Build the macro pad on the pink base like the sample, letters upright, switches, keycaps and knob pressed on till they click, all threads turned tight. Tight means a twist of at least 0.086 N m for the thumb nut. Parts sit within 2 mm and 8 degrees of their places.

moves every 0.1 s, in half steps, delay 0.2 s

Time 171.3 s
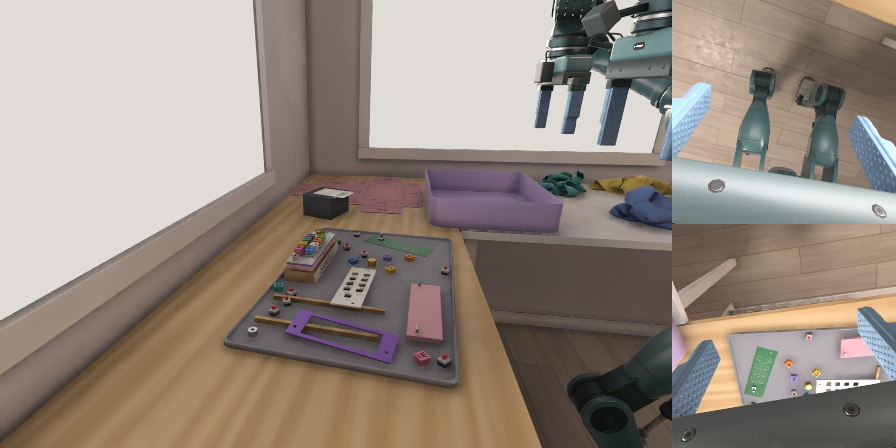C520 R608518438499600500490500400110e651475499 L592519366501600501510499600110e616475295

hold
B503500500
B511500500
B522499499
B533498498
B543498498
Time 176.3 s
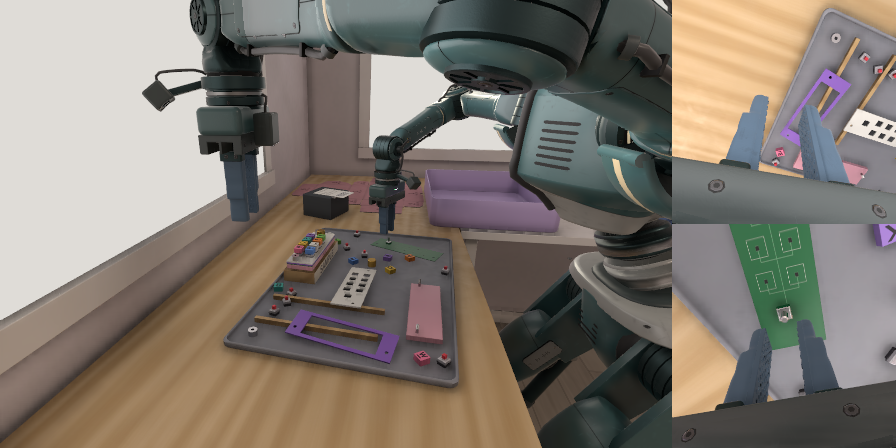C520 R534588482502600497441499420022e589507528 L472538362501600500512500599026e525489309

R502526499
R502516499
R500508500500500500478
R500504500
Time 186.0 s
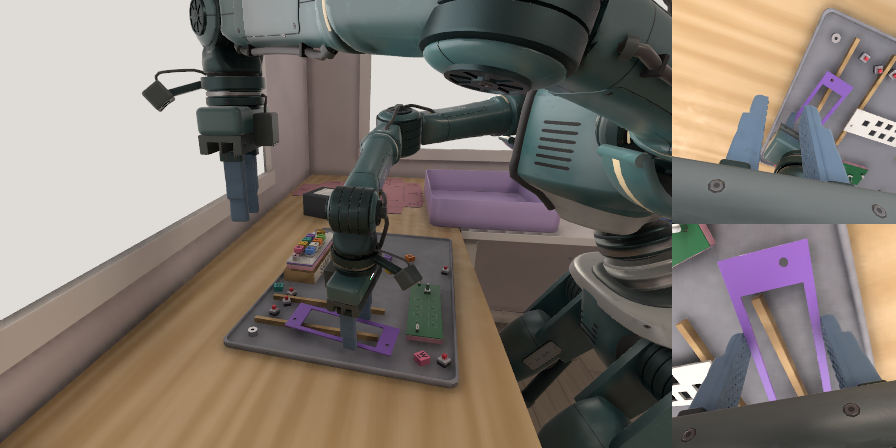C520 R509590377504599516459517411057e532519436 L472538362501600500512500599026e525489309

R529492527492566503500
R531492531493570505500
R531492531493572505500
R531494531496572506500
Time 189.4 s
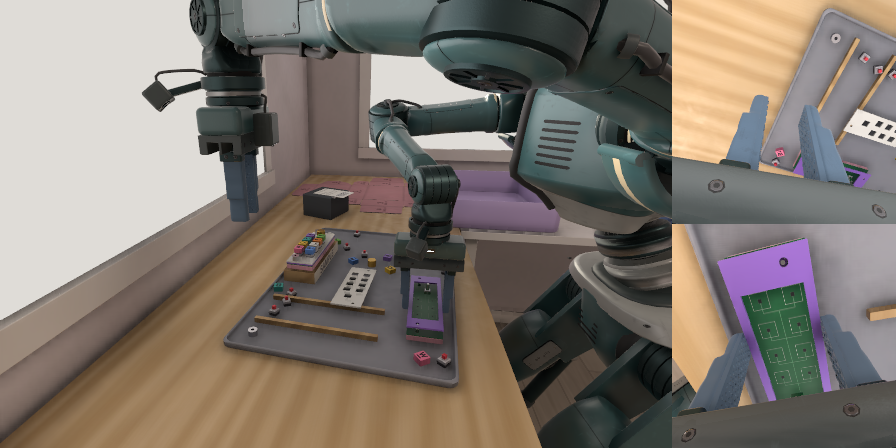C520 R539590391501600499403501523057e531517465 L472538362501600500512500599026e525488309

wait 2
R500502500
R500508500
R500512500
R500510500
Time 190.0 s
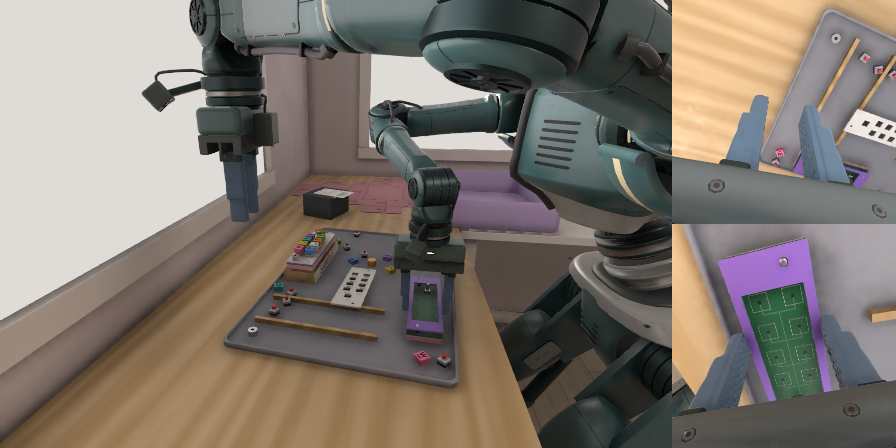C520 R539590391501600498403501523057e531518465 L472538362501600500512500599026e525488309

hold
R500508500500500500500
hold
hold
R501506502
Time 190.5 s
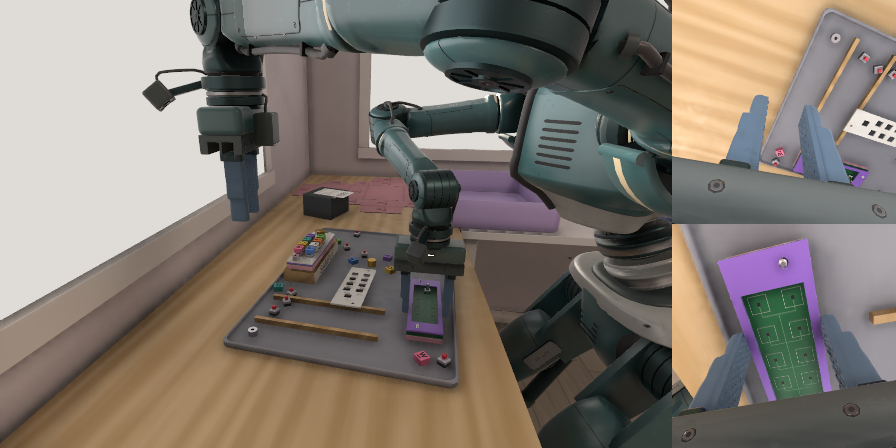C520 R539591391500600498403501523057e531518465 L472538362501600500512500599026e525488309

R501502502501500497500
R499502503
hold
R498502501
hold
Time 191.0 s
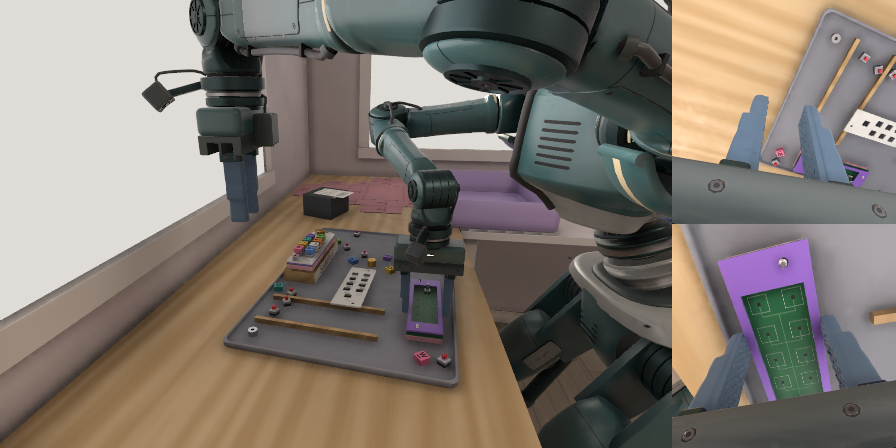C520 R539591391501600498403502523057e531518465 L472538362501600500512500599026e525489309

R499502498
hold
R502502499
hold
R503502501
R503502503
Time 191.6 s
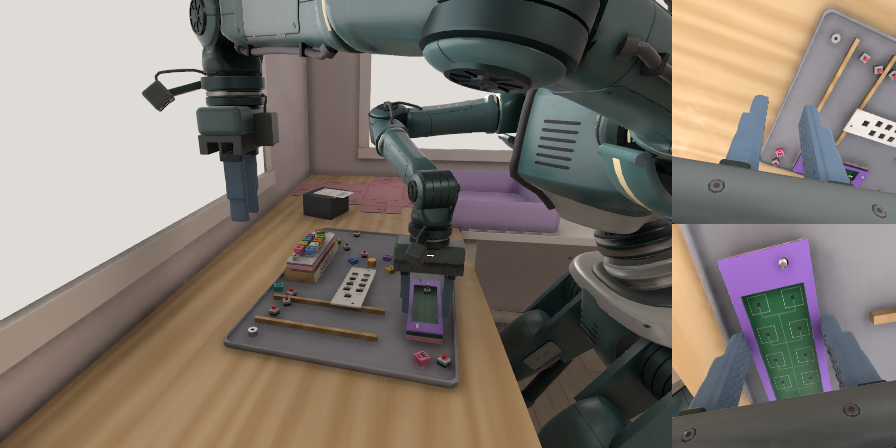C520 R539591391501600499403501524057e531518465 L472538362501600500512500599026e525488309

R501504502
R498506501
R498506501
hold
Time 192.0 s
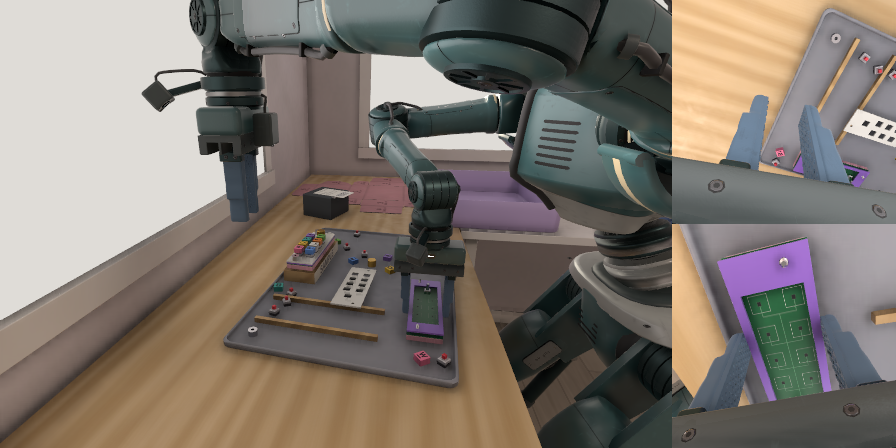C520 R539592391501600499403502523057e531518465 L472538362501600500512500599026e525488309

R500500500
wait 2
R500502500
R500504500500500500510
R500502500500500500507
hold
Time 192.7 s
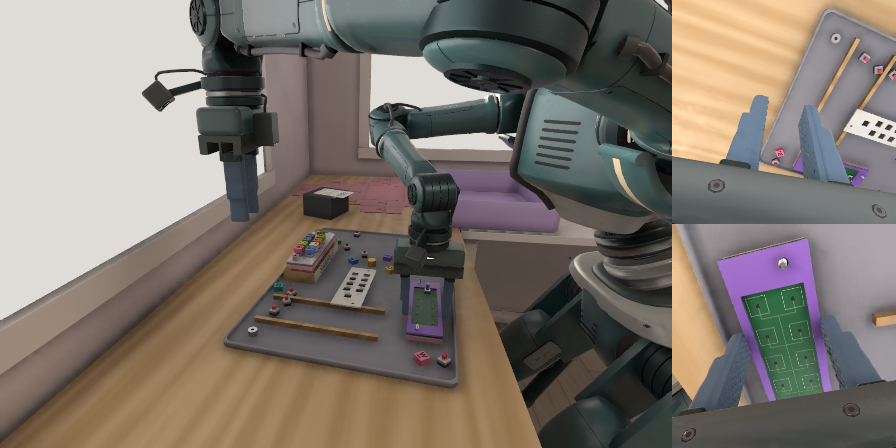C520 R539593391501600499403502524057e531519465 L472538362501600500512500599026e525488309

hold
L499504503500496500500
R500490500 L497522510500476500500
R497482503 L494546517500452500500
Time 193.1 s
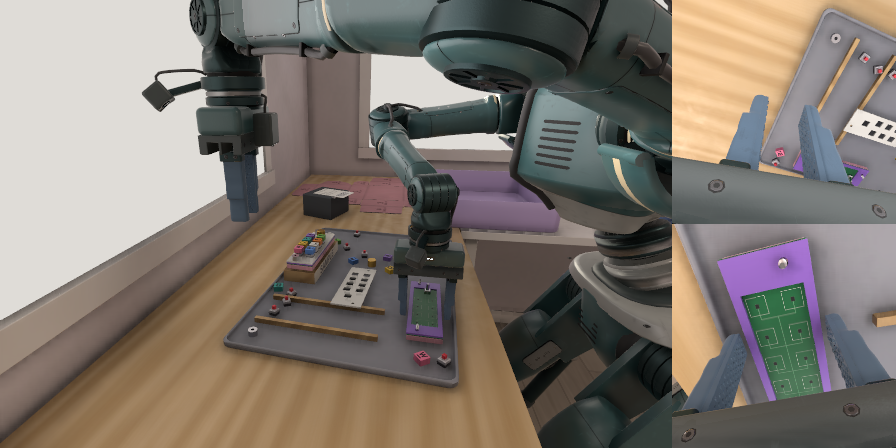C520 R539593392501600499403502524064e531519465 L472538362501600500511500599026e525488309

R480480520 L490566529500428500500
R458482543498502501503 L488580536501408502500
R437484566 L487586539499400503500
R424486582498502501500 L487584539500398500500e481528541
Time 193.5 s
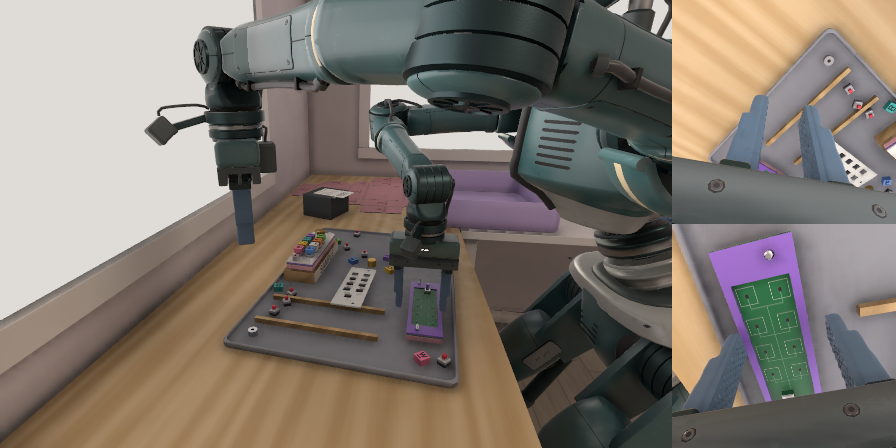C520 R536589395501600499403501524064e531517467 L471550367501600500469500595026e523492312

R418488588496504501500 L487584541500398500500
R421492587496504501500 L487584541501398502500
R433500572 L489586538501400502500
R449504553498502501500 L488586536501402502500
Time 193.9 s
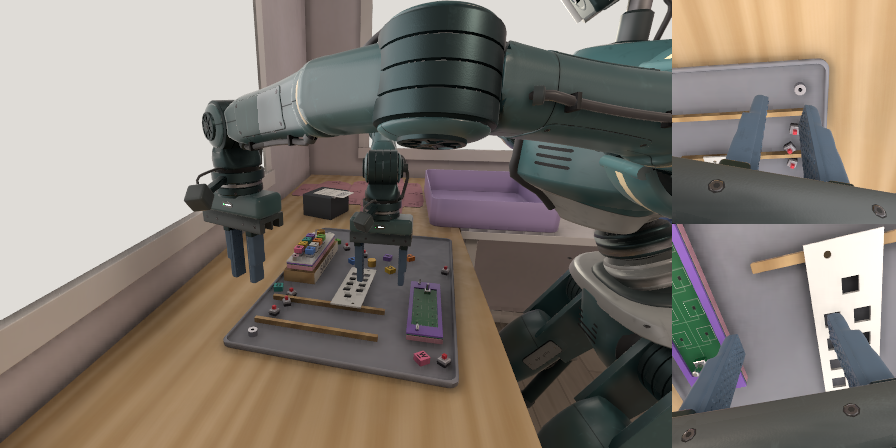C520 R519586413500600496403501526067e536514484 L468569376501600499411501546026e519499321

R474502527 L490584531501418502500
L494578524500438500500
L496546512500466500500
L497514503
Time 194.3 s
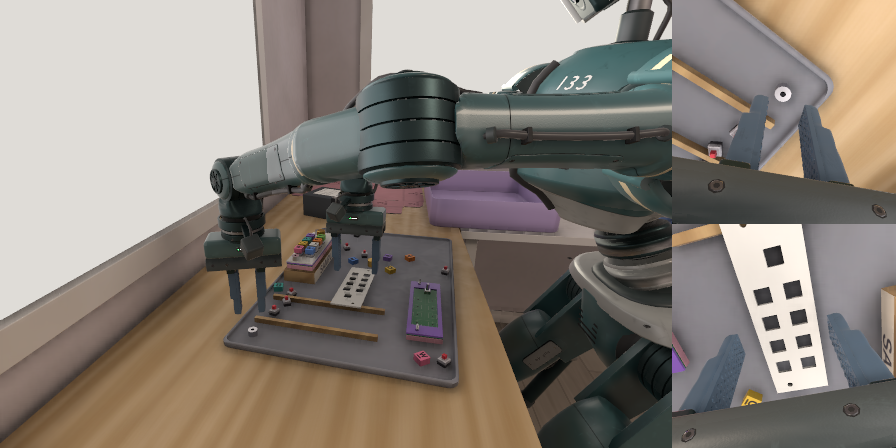C520 R510586422500600494404502527067e540514492 L466588383501600500402501480026e516509331

hold
hold
hold
hold
hold
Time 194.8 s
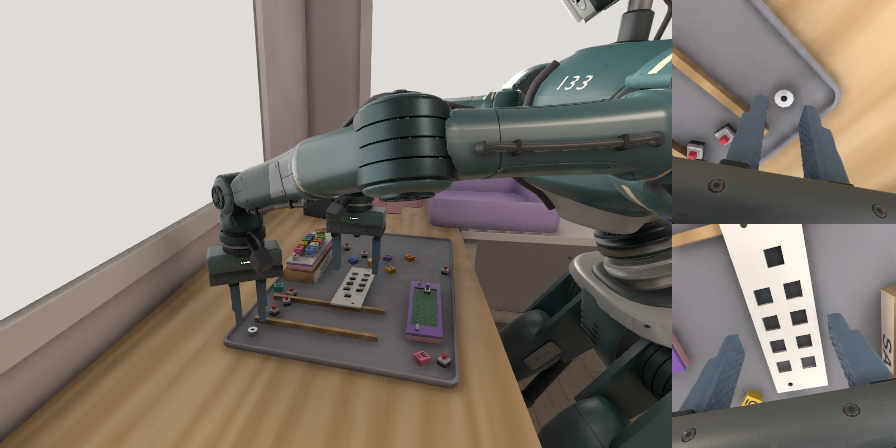C520 R510586422500600495404501527067e540513492 L465592384501600500404501471026e516513334

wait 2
R501520497501500502500
R501536497e499514496
R499536498498500501500e498514494
R500528500e499510496
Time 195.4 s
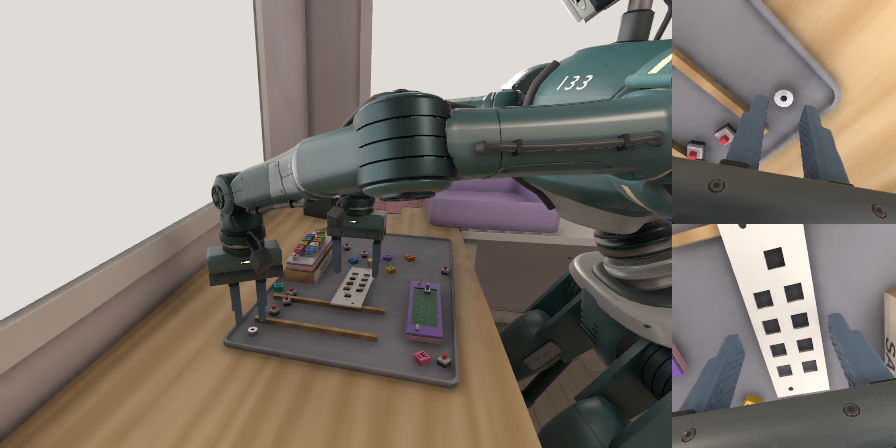C520 R510589422499600495404501527067e540514492 L465592384501600500404501471026e516513334

R500518500
R500508500500500500486
hold
hold
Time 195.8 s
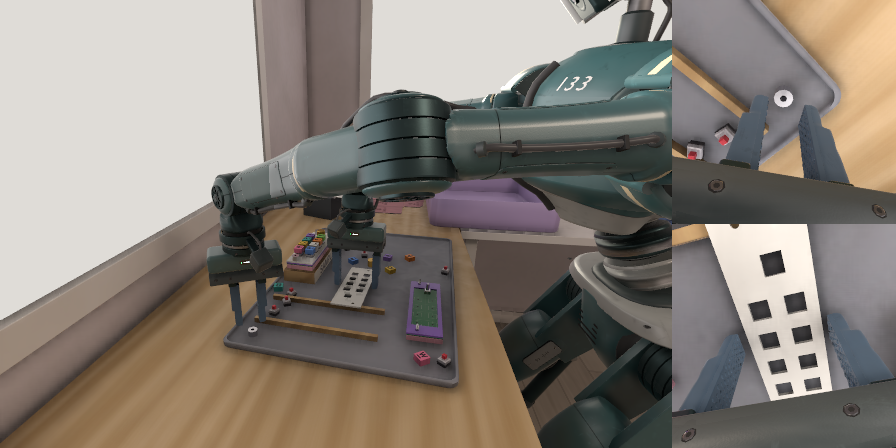C520 R510594422499600494404501527065e540517491 L465592384501600500404501471026e516513334

hold
L500502500
R498486501500500500493 L501518497
R500474500500498500504 L503532497
R508474497501482502500 L503526497
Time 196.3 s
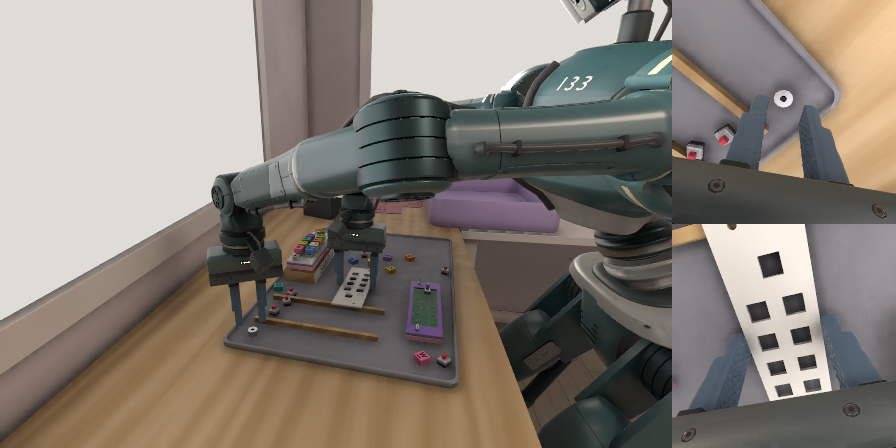C520 R510594422499600494404501527057e540517491 L465592384501600500404501471026e516513334

R518480496502464499500 L500514500500500500483
R527482492502446499500
R534484487500432500500
R536484489500426500500
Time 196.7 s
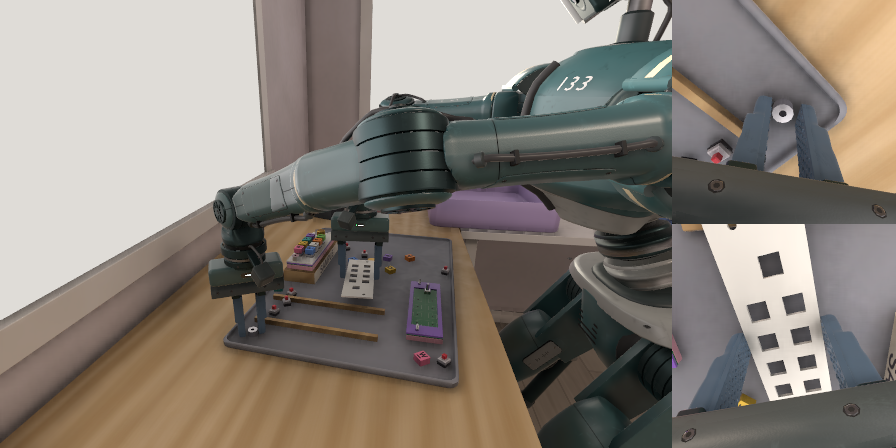C520 R513589421500600495400500508057e540514491 L466597384501600500404501471017e516516335

R534484489500428500500
R534490489500428500500
R536496489501426502500
R534500489501426502500e493490488
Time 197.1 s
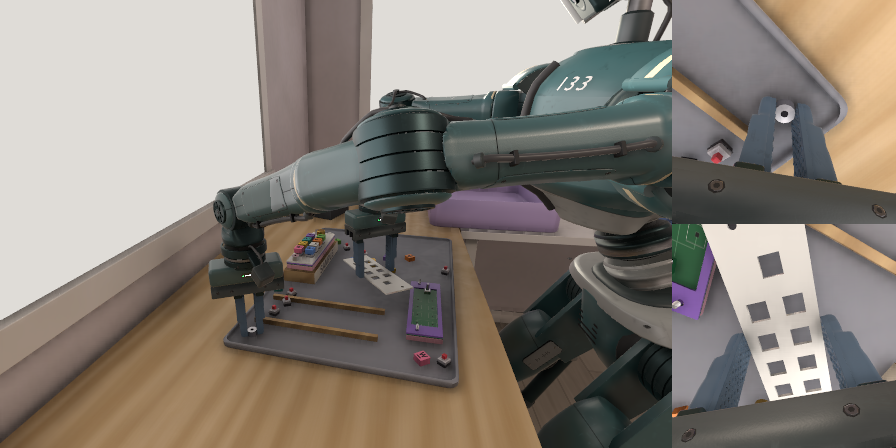C520 R521585418502600496411500454057e539512491 L466597384501600500404501471015e516516335

R534500489500426500500
R536500489500426500500
R534500489501428502500
R534500489501428502500
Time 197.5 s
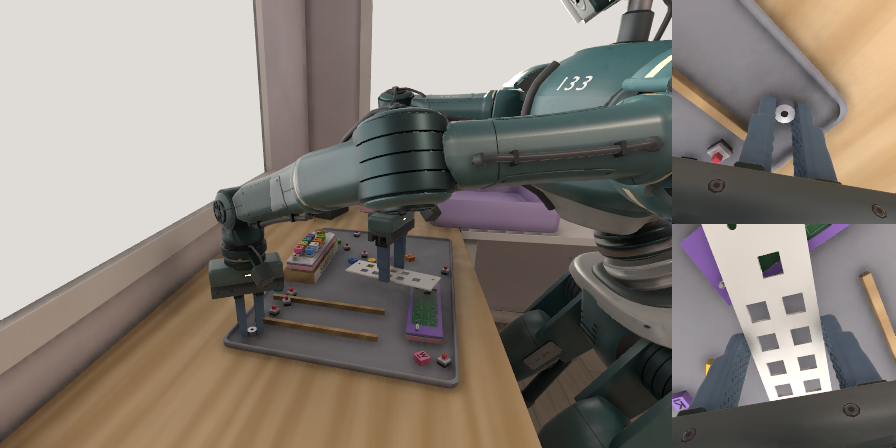C520 R529585416503600498451500413057e538510489 L466597384501600500404501471015e516516335

R534500489500426500500
R534500489500426500500
R534502487499426503500e492488484
R534502487499426503500
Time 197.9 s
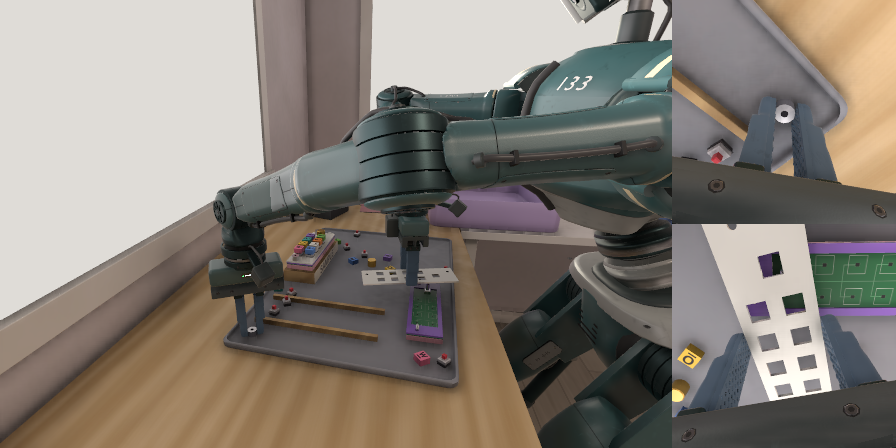C520 R536585414502600500505500400057e537510487 L466597384501600500404501471015e516516335

R534500489498426501500
R534500489498426501500
R534500487498428501500
R534500487500428500500
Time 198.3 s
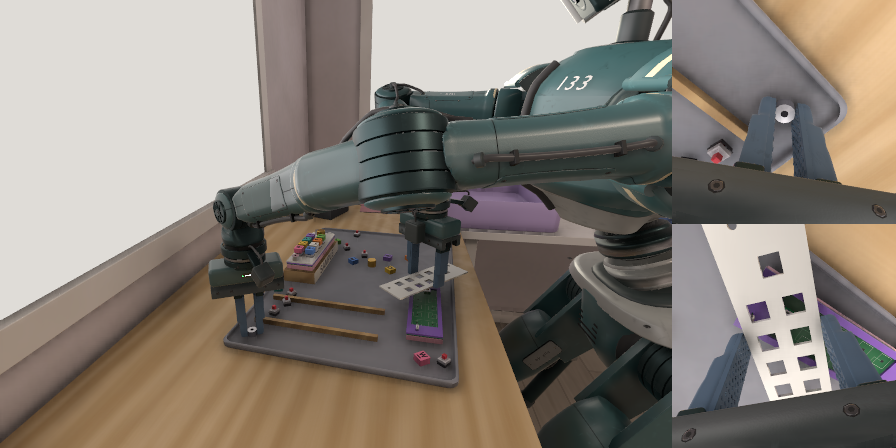C520 R544586411501600500559500419057e535508483 L466597384501600500404501471015e516516335

R533500490500430500500
R527500492498444501500
R519502493498460501500
R511502496500476500500
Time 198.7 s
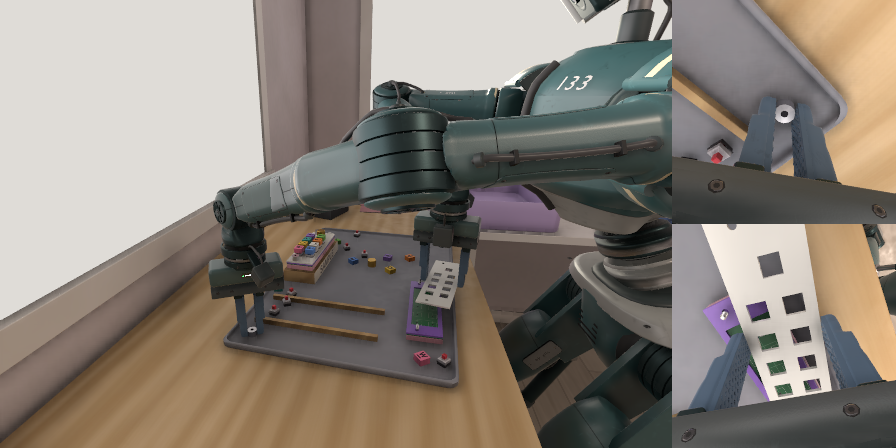C520 R551586409500600500592500461057e534507478 L466597384501600500404501471015e516516335

R506500498500490500500
hold
hold
R500500500500500500500
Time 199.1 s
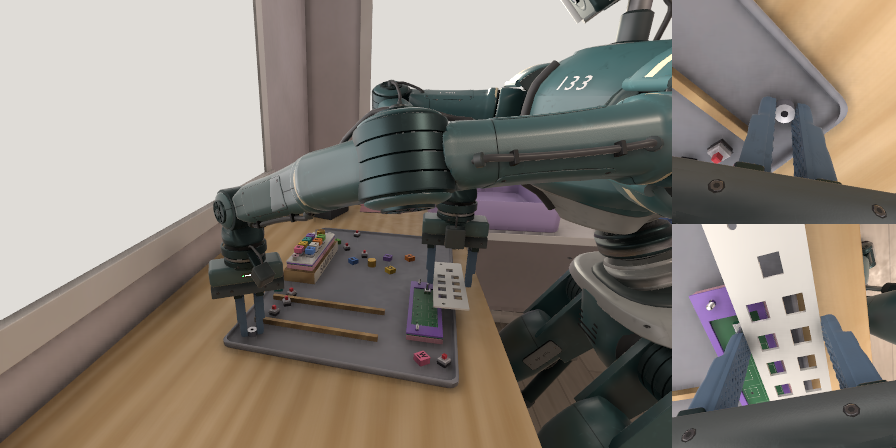C520 R554586408500600500597500476057e533507476 L466597384501600500404501471015e516516335

hold
R497500499
R486498490
R473494480
R461496470
R450498463499500503500
R456502467
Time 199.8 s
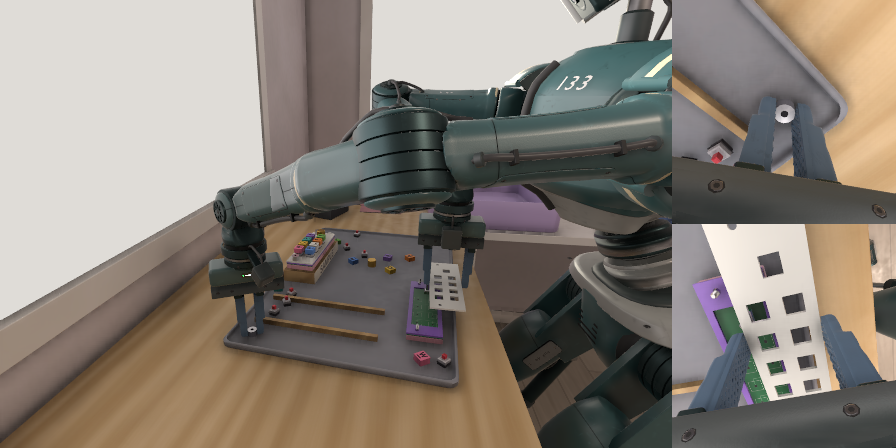C520 R551585406500600500597500476057e533506475 L466597384501600500404501471015e516516335

R468508476
R482514487
R494516496
R500510500
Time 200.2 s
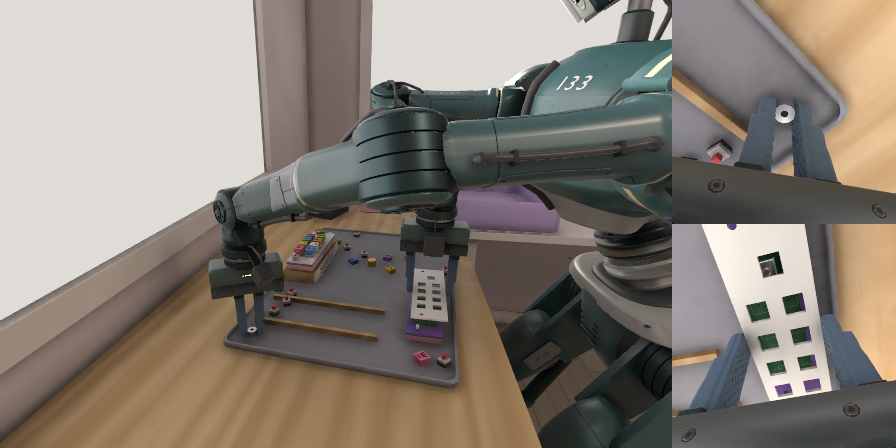C520 R542586399499600499597500476057e531507470 L466597384501600500404501471015e516516335

hold
hold
hold
R500500500
R500502500
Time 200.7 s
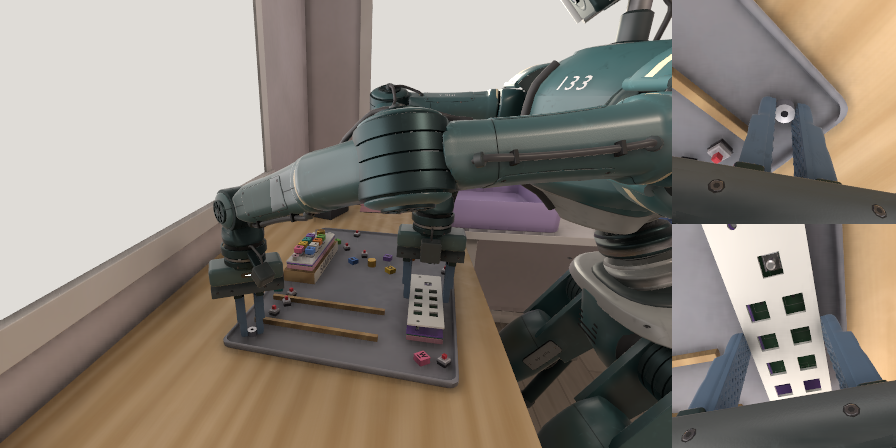C520 R541588398499600499597501476057e531509469 L466597384501600500404501471015e516516335

hold
R500506500
R500512500
hold
R500502500
